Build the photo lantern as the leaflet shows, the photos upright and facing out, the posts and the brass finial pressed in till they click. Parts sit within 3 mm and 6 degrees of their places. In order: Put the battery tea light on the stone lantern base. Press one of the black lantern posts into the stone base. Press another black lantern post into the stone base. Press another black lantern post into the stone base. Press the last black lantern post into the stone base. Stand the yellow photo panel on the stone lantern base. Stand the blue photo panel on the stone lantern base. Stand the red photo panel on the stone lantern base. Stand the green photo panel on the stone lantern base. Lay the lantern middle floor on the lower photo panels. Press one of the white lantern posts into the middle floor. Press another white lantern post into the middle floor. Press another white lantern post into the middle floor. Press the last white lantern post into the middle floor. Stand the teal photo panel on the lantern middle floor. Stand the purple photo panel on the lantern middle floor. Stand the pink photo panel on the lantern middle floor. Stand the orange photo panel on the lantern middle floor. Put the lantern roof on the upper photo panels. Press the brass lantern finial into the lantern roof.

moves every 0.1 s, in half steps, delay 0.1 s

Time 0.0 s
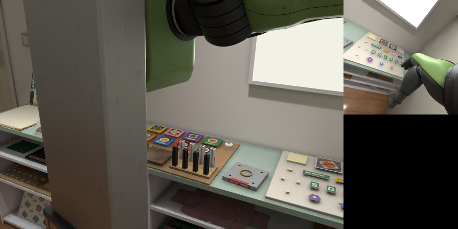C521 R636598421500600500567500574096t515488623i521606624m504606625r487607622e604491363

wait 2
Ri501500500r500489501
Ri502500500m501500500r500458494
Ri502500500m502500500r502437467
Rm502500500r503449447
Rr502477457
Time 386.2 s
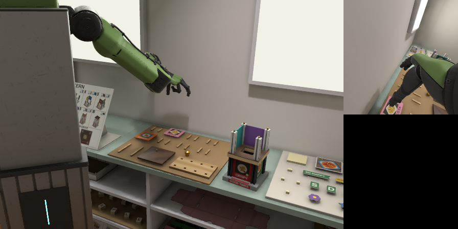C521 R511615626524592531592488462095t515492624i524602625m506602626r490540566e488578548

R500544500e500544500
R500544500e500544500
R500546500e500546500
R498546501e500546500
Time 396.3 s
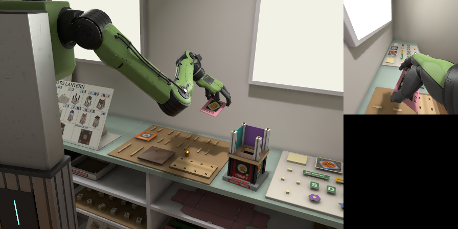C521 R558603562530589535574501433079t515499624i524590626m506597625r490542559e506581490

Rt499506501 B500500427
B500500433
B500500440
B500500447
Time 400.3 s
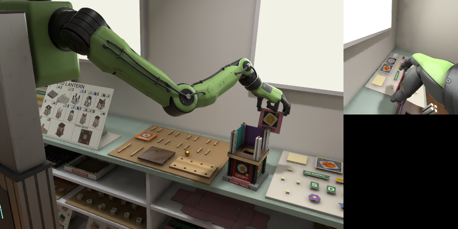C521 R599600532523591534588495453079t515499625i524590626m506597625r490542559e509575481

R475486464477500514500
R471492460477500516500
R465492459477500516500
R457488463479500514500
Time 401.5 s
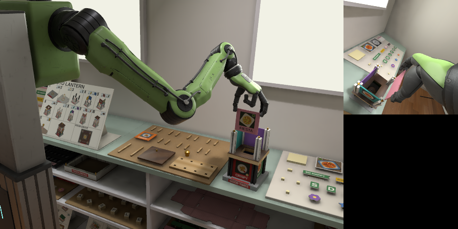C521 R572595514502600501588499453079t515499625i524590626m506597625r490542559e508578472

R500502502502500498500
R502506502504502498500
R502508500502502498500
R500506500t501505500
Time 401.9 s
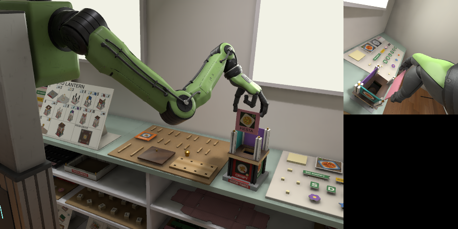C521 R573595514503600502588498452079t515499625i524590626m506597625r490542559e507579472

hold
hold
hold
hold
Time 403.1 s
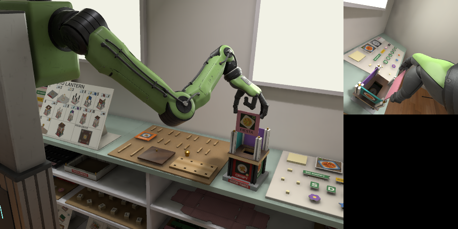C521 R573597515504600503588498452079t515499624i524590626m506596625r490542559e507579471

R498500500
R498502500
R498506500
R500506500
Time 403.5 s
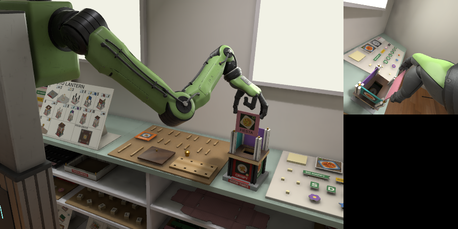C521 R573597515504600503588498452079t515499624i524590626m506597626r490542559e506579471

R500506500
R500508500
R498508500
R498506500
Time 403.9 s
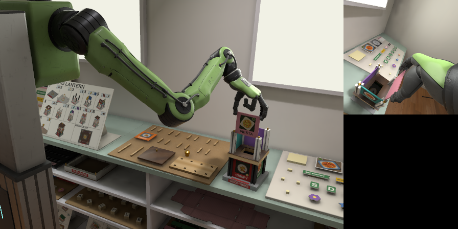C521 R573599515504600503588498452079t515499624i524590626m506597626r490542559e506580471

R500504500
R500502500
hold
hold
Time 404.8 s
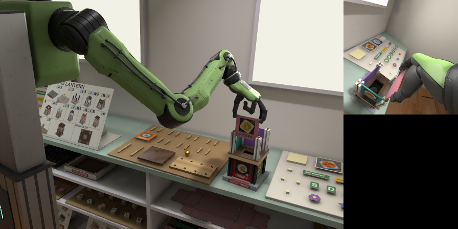C521 R573601515504600503588498453079t515499624i524590626m506597626r490542559e505581471

R498532500504500498500
R498532502504500498500
R498528502504500498500
R498524500504500498500
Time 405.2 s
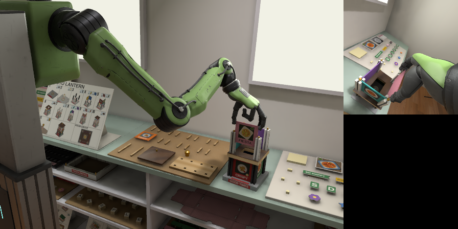C521 R572609515505600505588498453079t515499624i524590626m506597626r490542559e502584468

R500522500
R500516502
R498510502502500500500t499504500m500496500
Rt500501500m500499500
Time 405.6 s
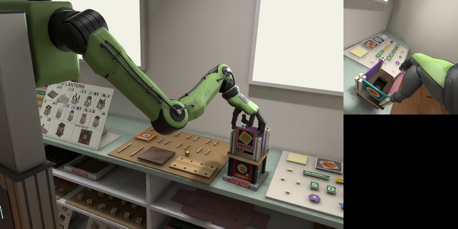C521 R572613515506600507588498453079t515499624i524590626m506597626r490542559e501585467

Rt500499500i500501500m500501500
Rt500497500i500503500m500502500
Rt500496500i500504500m500503500
Rt500496500i500505500m500504500
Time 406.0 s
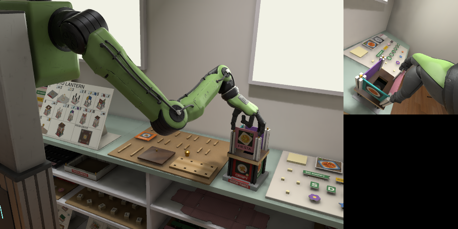C521 R572613515506600507588498453083t515497624i524592626m506599626r490542559e501585467

Rt500496500i500508500r500499503
Rt500497500i500507500m500501500r500499505
Rr500499505
Ri500501500r500499504
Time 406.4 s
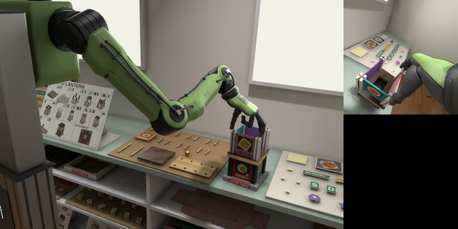C521 R572613515506600507588498453094t515492624i524600626m506602626r490541561e501585467

hold
hold
R500482500500500498500r500500501
R498468498498502498500
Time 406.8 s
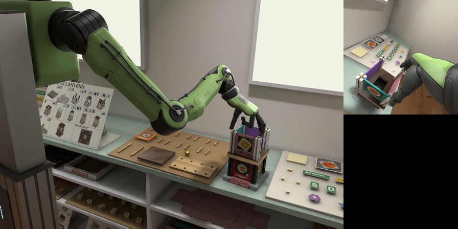C521 R572612515507599508588498453095t515492624i524601626m506602626r490540565e501585467

R491472487496510502500
R482484477497520506500
R478494474497524508500
R478500474497524508500
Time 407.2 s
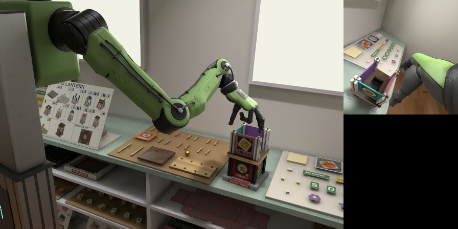C521 R569608511504600505582499443095t515492624i524602626m506602626r490540566e503583467

R487502483498516504500
hold
hold
hold
B500500502
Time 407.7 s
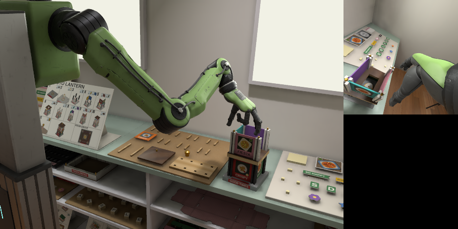C521 R567608508503600504578501437095t515492624i524602626m506602626r490540566e503583467

B500500508
B500500517
B500500527
R498500504 B500500536
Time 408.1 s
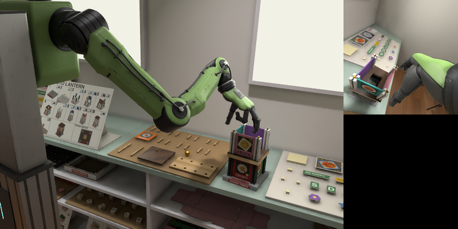C521 R567608514502600504580501440095t515492624i524602626m506602626r490540566e503583469

B500500545
B500500552
B500500559
B500500565
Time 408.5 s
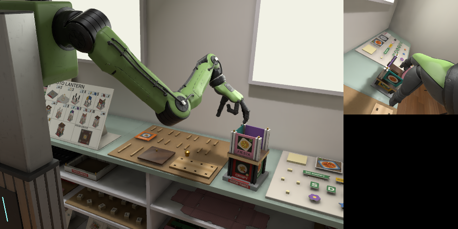C521 R561608537502600504587501451095t515492624i524602626m506602626r490540566e504583483

B500500571
R498498502500498500500 B500500575
B500500578
R498500501500500500500 B500500581
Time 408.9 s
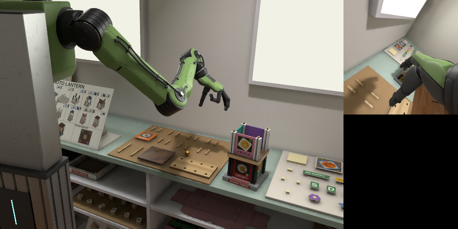C521 R545608571501600505596501472095t515492624i524602626m506602626r490540566e502583505

B500500583
B500500583
B500500583
B500500581
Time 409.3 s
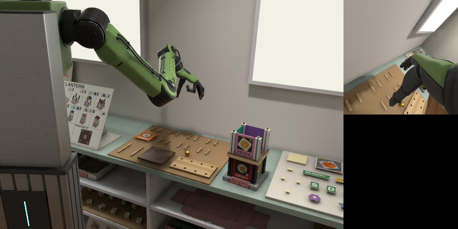C521 R516608608499600504600501499095t515492624i524602626m506602626r490540566e491583535

B500500578
B500500574
B500500569
B500500564
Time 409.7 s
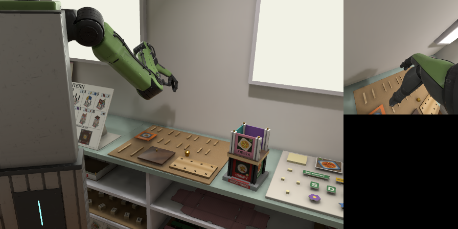C521 R485608631498600504598501521095t515492624i524602626m506602626r490540566e477583555

R500500500 B500500557
B500500550
R502500499 B500500542
B500500533
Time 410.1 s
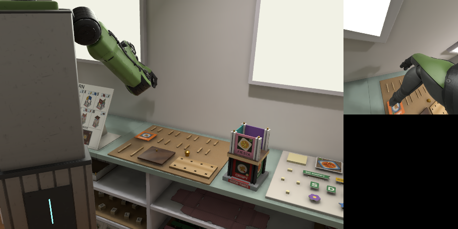C521 R462608643498600504593501536095t515492624i524601626m506602626r490540566e465583566

B500500524
B500500515
R502498499
hold
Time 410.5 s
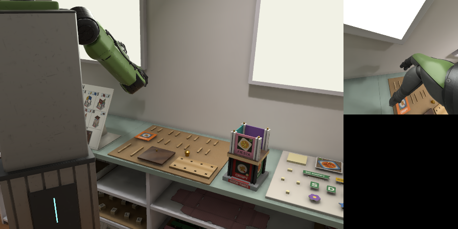C521 R454608646498600504592500540095t515492624i524601626m506602626r490540566e461583569

hold
R500500500
hold
hold
R509522492494508502500
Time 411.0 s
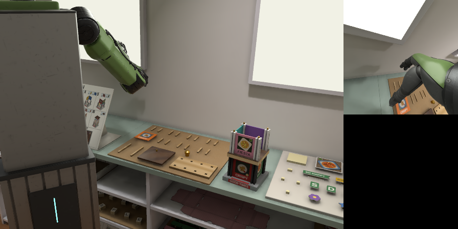C521 R454608646498600504592500540095t515492624i524601626m506602626r490540566e461583569

R520548480487518501500
R532574468481528500500
R541592460476534499500
R546602452471540499500
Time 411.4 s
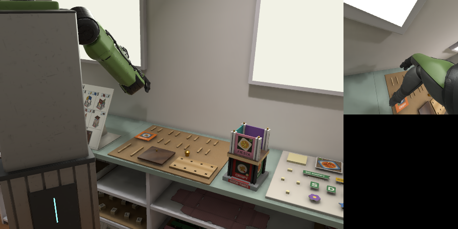C521 R459620641497600494597504525095t515492624i524601626m506602626r490540566e460585568

R546600449470544498500
R541588453470542498500
R537574458473540498500
R532558465476538499500
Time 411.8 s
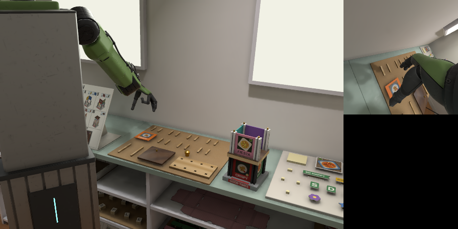C521 R469640630493596473600505493095t515492624i524601626m506602626r490540566e454584572

R528546470481536500500
R524536475486532500500
R521530477490528499500
R514526481497518499500
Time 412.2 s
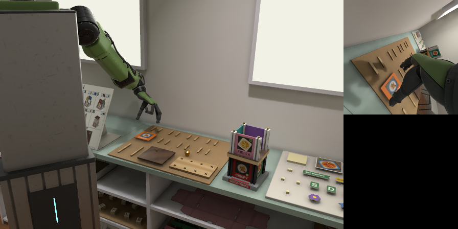C521 R474650624484592463594503467095t515492624i524601626m506602626r490540566e449577581

R510524489502510496500
R504516495
R502506499502502499500
hold
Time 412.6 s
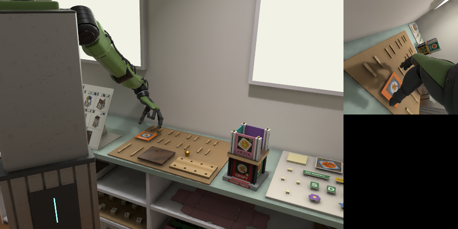C521 R476654622483592465592502461095t515492624i524601626m506602626r490540566e448576583

hold
hold
hold
R499518498505500497500
R499538498513500494500
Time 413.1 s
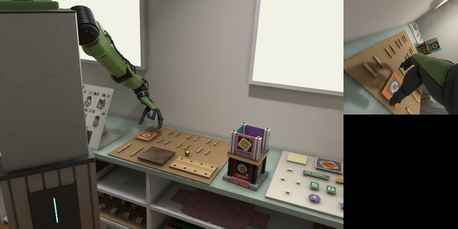C521 R476654622483592466592503460095t515492624i524601626m506602626r490540566e448576582

R499544498516500492500
R499538498516500492500
R498530497515500493500
R499522498511500495500
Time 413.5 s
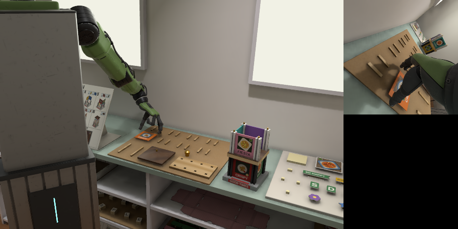C521 R476663622488596476592502461095t515492624i524601626m506602626r490540566e448582577

R499512498507500496500
hold
hold
hold
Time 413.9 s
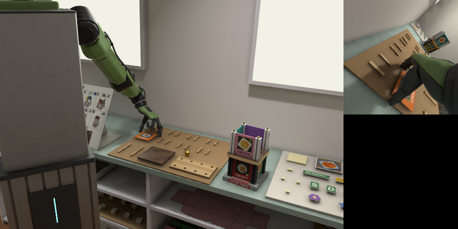C521 R476665622490598480592501461095t515492624i524602626m506602626r490540566e449584575

Rt500508500i500492500m500492500
Rt500512500i500489500m500489500
Rt500511500i500489500m500489500
Rt500499500i500501500m500499500
Rt500503501m500497500r500500498
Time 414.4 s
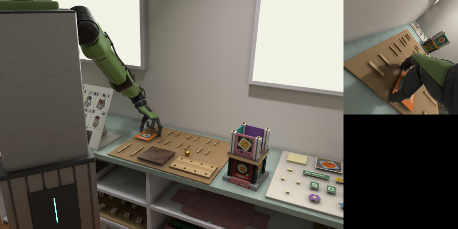C521 R476665622491598480592501461081t515499624i523594625m506596625r490540566e449584575

Rr500500497
R499502503t500508501i500498500m500496500
Rt499506501r500500497
Rm500495500r500500497
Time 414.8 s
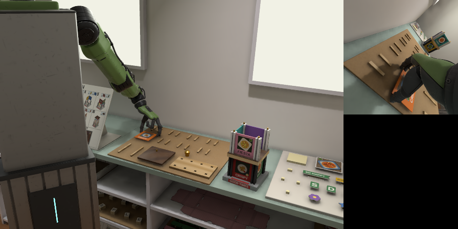C521 R476665622491598480592501461083t516499625i523597625m506596625r490540563e449584575

hold
Rr500501498
R499494503495500503500
R500478504488500507500
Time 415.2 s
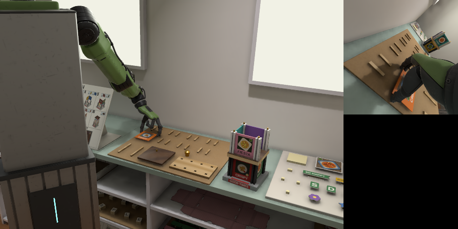C521 R476665622490597480592501461082t515499625i523596625m506596625r490541560e448583576

R499460510486496509500
R497446518492490503500
R492440524502482499500
R490442525508476497500
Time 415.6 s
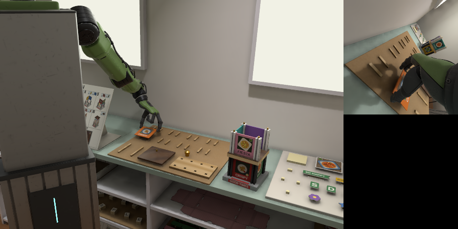C521 R475656625488595473594502465081t515499625i523594626m506596625r490542560e451582577

R487444525514468496500
R483446522518462495500
R478448518521454496500
R475448516524448497500
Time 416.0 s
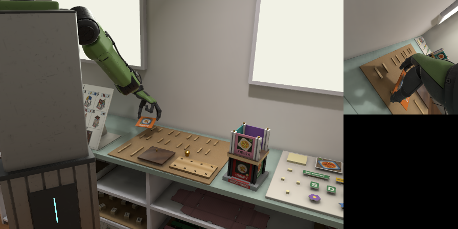C521 R472644630497598482599501490081t515499625i523594626m506596625r490542560e459587566

R473450513526444496500
R470456509526440496500
R470462505527440495500
R468468501528440496500
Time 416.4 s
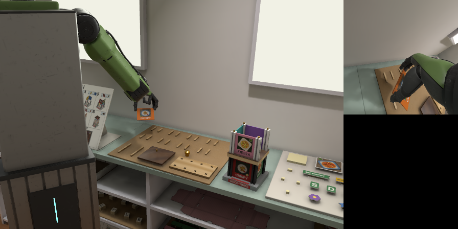C521 R467633633504600501595496532081t515499625i523594626m506596625r490542560e472588553

R467472500529440498500
R468476499529440498500
R468478499527440502500
R468478499525438503500
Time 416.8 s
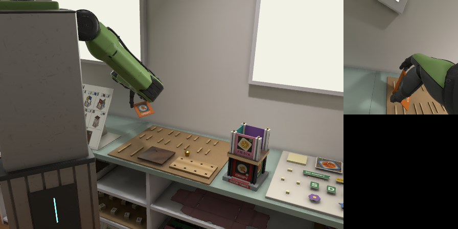C521 R461627633501597524571483568081t515499625i523594626m506596625r490542560e487580542

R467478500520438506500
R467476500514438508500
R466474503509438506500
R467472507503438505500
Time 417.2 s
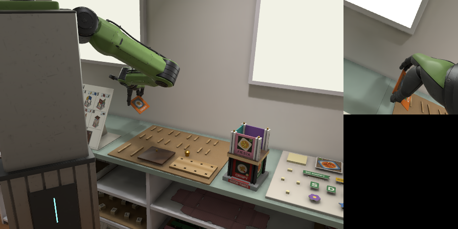C521 R453622633484593533535474590081t515499625i523594626m506596625r490542560e501559543

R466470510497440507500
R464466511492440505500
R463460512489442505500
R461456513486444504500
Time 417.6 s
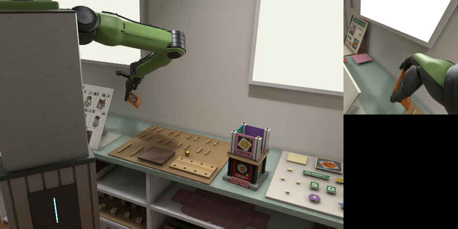C521 R445615634468593519492478597081t515499625i523594626m506596625r490542560e503533558

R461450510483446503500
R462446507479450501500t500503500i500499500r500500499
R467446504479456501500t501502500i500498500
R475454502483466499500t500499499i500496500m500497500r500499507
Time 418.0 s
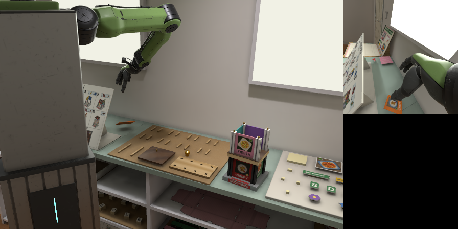C521 R436604635464593493456490589073t515504625i523594626m506592625r490542559e493514572

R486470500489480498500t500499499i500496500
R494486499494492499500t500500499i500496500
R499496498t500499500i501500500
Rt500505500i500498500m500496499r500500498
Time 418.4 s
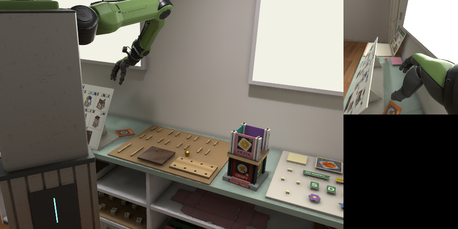C521 R434599635467593482445496584070t515504624i523589626m506589625r490540566e489509576

R500500500t500501500i501500500m500499500r500499500
R511512495502498499500t500505500i500497500m500498500r500500499
R530528488502494496500t500499500i500499500m500502501r500500501
R554548480503490493500m500501500
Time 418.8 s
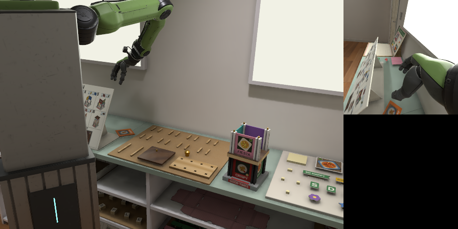C521 R435600635467593482445496583066t515506625i524588626m506587625r490540566e489509575

R574564472505486492500i500501500
R587572466506486491500
R591572464507490489500
R592570458507492489500
